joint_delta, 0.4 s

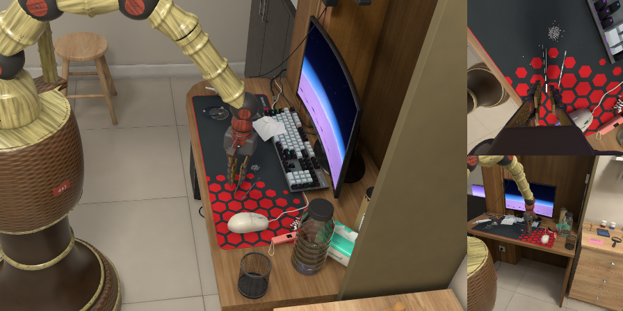R joints -35 39 36 67 1 37 -72, 568 385 59, 0 1 -100, 96 28 0, 16. Torso joints 267. Camera 1196 -675 1193, -40 65 -65, 82 57 7

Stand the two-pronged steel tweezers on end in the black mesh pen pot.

R506504500497491497495500
